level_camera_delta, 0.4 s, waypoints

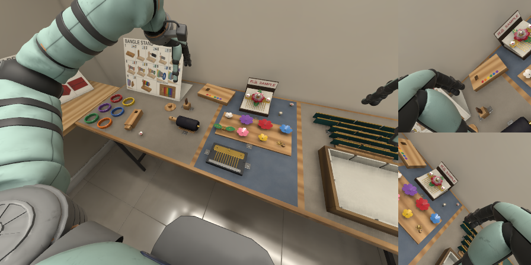R 310 184 163, 0 100 0, 32 0 95, 81, tips 13 -10 103, 18 89 104, 3 90 105. L -64 200 402, 0 100 0, -32 0 -95, 81, tips 13 10 103, 18 -89 104, 3 -89 105. Base. Camera 1316, -5 79 62, 100 6 0

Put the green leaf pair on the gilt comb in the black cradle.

R500500500500500500500 L500500500500500500500 B532463627
